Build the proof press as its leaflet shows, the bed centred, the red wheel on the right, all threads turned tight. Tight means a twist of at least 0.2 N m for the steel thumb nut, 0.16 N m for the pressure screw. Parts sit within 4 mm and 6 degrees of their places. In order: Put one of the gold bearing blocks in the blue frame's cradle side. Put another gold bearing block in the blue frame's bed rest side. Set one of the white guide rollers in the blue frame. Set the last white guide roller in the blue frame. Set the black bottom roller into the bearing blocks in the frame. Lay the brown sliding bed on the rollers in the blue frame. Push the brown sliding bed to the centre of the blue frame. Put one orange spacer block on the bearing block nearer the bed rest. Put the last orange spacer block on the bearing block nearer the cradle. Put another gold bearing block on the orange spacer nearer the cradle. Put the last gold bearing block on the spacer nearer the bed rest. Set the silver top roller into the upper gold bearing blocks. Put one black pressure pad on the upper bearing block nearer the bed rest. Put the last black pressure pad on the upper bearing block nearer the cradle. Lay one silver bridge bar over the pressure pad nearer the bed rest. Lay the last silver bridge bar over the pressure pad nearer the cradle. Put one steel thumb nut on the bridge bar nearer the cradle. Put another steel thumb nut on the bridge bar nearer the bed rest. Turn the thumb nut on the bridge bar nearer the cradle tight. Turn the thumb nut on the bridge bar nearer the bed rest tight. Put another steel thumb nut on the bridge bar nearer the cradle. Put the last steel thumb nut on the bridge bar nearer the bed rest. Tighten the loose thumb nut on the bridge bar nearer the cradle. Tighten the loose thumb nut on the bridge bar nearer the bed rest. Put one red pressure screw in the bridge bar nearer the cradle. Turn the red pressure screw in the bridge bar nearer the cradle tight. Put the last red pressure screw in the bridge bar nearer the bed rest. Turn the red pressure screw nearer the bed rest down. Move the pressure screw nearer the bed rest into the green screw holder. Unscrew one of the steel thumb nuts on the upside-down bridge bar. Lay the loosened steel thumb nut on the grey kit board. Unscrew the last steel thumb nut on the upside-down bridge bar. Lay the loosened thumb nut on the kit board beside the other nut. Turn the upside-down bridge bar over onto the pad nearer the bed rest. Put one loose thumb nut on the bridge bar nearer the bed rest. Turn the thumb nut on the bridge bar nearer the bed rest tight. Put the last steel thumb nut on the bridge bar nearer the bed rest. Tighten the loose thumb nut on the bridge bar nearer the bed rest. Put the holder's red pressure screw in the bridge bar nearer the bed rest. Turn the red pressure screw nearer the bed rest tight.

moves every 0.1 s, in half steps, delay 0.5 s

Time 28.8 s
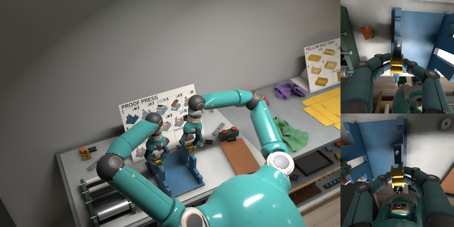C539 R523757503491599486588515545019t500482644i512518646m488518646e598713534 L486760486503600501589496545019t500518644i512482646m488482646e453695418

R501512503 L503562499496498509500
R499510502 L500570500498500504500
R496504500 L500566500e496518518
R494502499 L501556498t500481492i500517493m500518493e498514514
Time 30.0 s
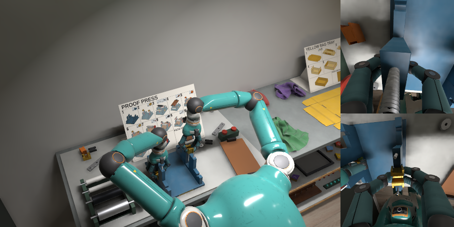C539 R523760503492599489589512544019t500482644i512518646m488518646e597714534 L487781486496600498589504545021t500519645i512481646m488481646e452701426

R500502500501500498500
R498520499503500493500 Lm500499500
R496542498506500487500
R498562499504500491500
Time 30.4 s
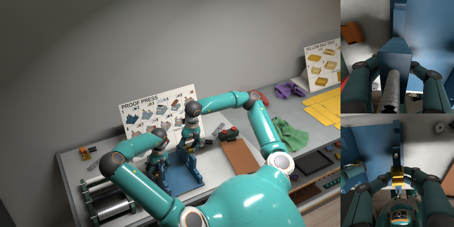C539 R523761503496600497590505544019t500482644i512518646m488518646e594712533 L487782485496600498589504545029t500523645i512477646m488477646e452701426

R500570500
R500566500e497526507
R500558500t500520491i500482493m500482493
R500540500t500507498i500494498m500494498
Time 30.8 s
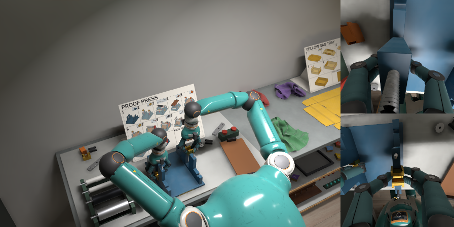C539 R523763503498600498590502544019t500482644i512518646m488518646e592712533 L487782485496600498589504545035t500527645i512475646m488475646e452701426

R500524500t500499500i500501500m500501500
R500510500t500498500i500502500m500502500
Rt500497500i500503500m500503500
Rt500497500i500504500m500504500
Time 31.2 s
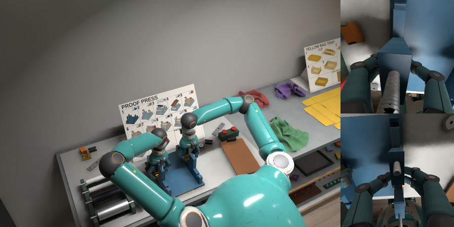C539 R523777503503600500590498544019t500482644i512518646m488518646e589718534 L487782486496600498589504545036t500527645i512475646m488474646e452701426

Rt500495500i500505500m500505500
R500500500t500495500
hold
R500496500 L500494500
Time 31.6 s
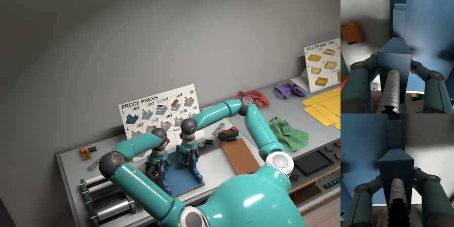C539 R523783503502600500590498544023t500480645i512520646m488520646e589721535 L487782485496600498589504545036t500527645i512475646m488474646e452701426

R500468500i500501500 L500466500
R501436498 L500432500
R501412498 L500404500e513464477
R504400502t500495500i500505500m500505500 L497392501500496500500t500498500i500501500m500502500
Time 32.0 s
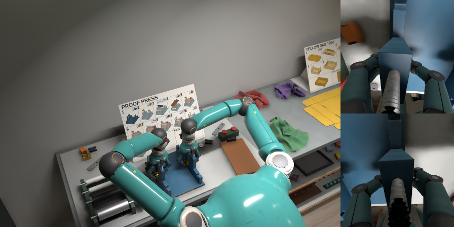C539 R523783503502600500590498544032t500475645i512525646m488525646e589721535 L487782485497600498589504545036t500527645i512475646m488474646e452701426

R515404509t500487500i500513500m500513500 L487396500498474499500t500496499i500503499m500503499e506480483
R534422521t500479500i500520500m500521500 L468414498496452498500t500498500i500501500m500502500e501492485
R562458538t500475500i500525500m500526500 L435450496495434497500t500496499i500503499m500504499e494498480
R584492551502500501500t500473500i500527500m500527500 L408486494494426499500t500502501i500499501m500499501e485506475
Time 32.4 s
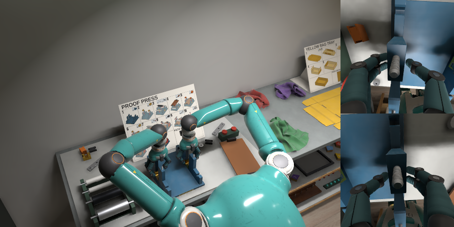C539 R523776503502600500590498544035t500473645i512526646m488526646e589718534 L487774486497600498589504545036t500527645i512475646m488474646e453699424

R593508555t500472500i500527500m500527500 L392512493495428502500t500496500i500503500m500503500e480516477
R592514554t500479500i500521500m500521500 L388528494495434502500t500502501i500499501m500499501e479522483
R591518556500500500500t500489500i500512499m500512499 L389534492493436501500e482524491
R591520556t500496499 L389534492495438502500e486520498
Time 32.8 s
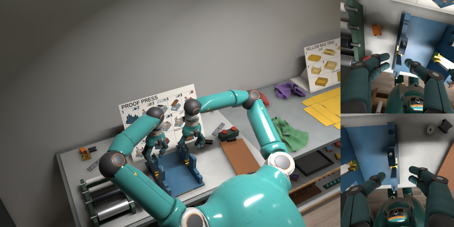C539 R526756505502600500590498544057t500462645i512537647m488536647e594709532 L483752485498600497579503561031t500524645i512476646m488476646e454693419

R590528553t500499500 L389536492494438504500t500501500m500499500
R580534547499500502500i500501500 L389534492494438504500
R555540533 L390536494491438505500
R529538518 L395536492491442505500
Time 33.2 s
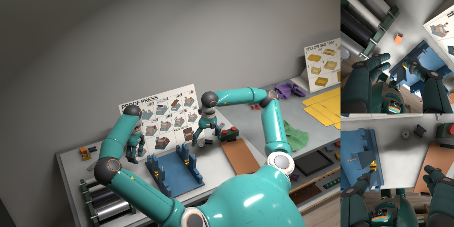C539 R546756517501600500590499544124t500429646i512569647m488570647e616712535 L461753483502600492536506593028t500523645i512477646m488478646e450696414

R511524510 L425538495496460505500
L457538497498478504500
L483524499498490504500
hold
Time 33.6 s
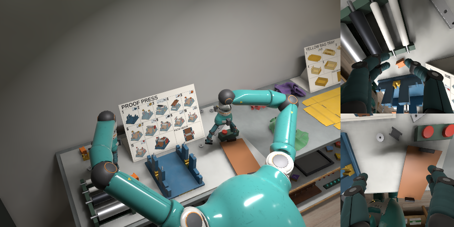C539 R565762528500600500590500544126t500425646i512574646m488574647e639717532 L436760481506599489488512599032t500525645i512476647m488476647e447702415

hold
hold
L504520497
L507542494t500496500i500504500m500505500
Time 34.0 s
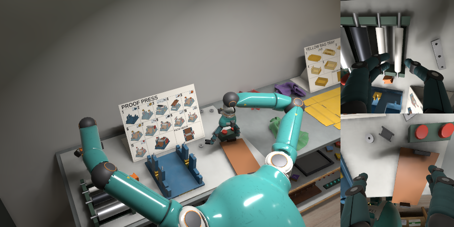C539 R569767531500600500590500544126t500425646i512574647m488574646e644719530 L419769480508599487457515589032t500525645i512476647m488476647e446709420

L507546494i500505500
L504538495t500496500i500505500m500505500
L502522496t500496500i500505500m500506500
Lt500496500i500505500
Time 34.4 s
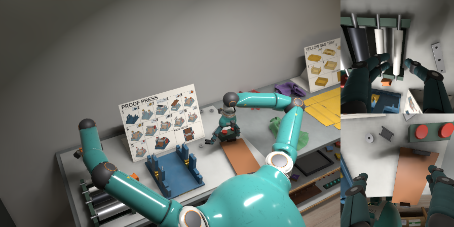C539 R569767531500600500590500544126t500425646i512574647m488574646e644719530 L419770480507599486456515588032t500525645i512476647m488476647e446709420

Lt500496500
Lt500496499i500503499m500504499
Lt500486494i500510496m500511495
Lt500478490i500517493m500518492
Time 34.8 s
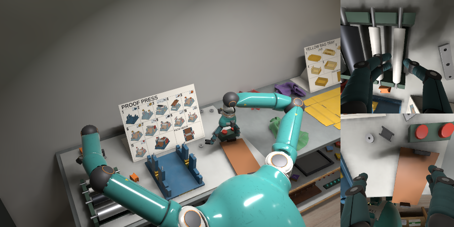C539 R569767531500600500590500544126t500425646i512574647m488574646e644719530 L420779479507599486456515588024t500521645i512480647m488481647e444711419

L502494501t500482492i500514495m500515494
L507464503503500499500i500514495e507480499
L517432510i500513495
R501500498 L549426523504500502500
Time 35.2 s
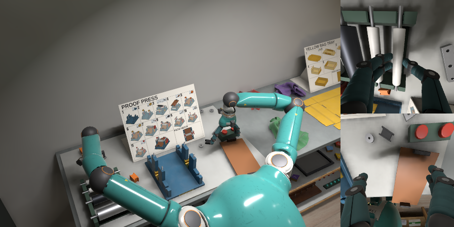C539 R569767531500600500590500544126t500425646i512574647m488574646e644719530 L420780479507599486456515588019t500519646i512483647m488484647e444712418

L581438538503500504500
L598452546504500502500
L603462549504500502500e530466525
L603466549504500502500e535466530
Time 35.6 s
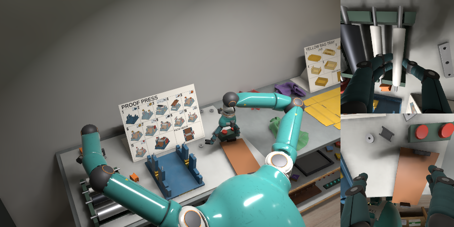C539 R569767531500600500590500544126t500425646i512574647m488574646e644719530 L421774479507599487456514588016t500518645i512484646m488485646e444710418

L602468551505500503500
L603468549
L605468550504500500500
L604470551506500501500
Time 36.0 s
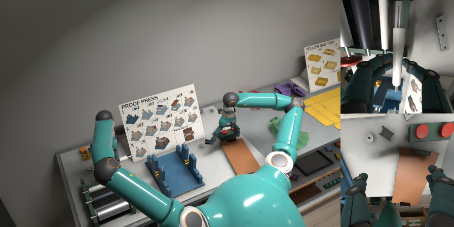C539 R569767531500600500590500544126t500425646i512574647m488574646e644719530 L439762488505599490456511589016t500518645i512484646m488485646e449703420

L603474549e554476545
L603490549505500503500
L598516546507500503500
L574558535505500503500
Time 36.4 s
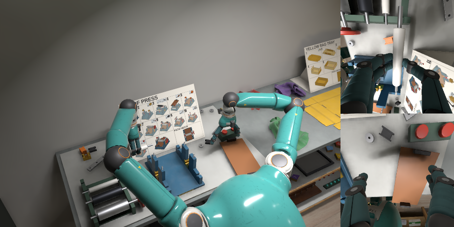C539 R569767531500600500590500544126t500425646i512574647m488574646e644719530 L462755499503600493455508589016t500518645i512484646m488485646e457696428

L547588522506500501500
L522586510
L506564501
L501532498
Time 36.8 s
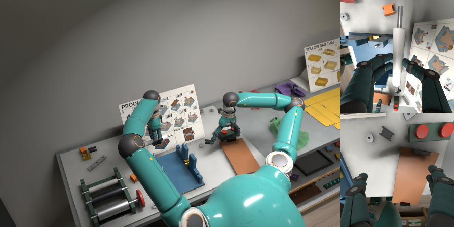C539 R569767531500600500590500544126t500425646i512574647m488574646e644718530 L485751510501600497455503589016t500518645i512484646m488485646e468691438

hold
hold
L500500500
hold
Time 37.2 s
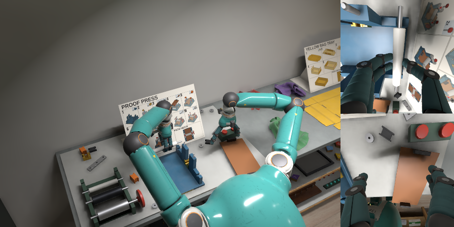C539 R569767531500600500590500544126t500425646i512574647m488574646e644719530 L494768515500600500455500589016t500518645i512484646m488485646e471696445

L500508500
L500520500
L501526498e503504504
Re501496498 L501522498
L500516500t500491497i500507498m500507498
L500516500t500501500i500501500m500501500
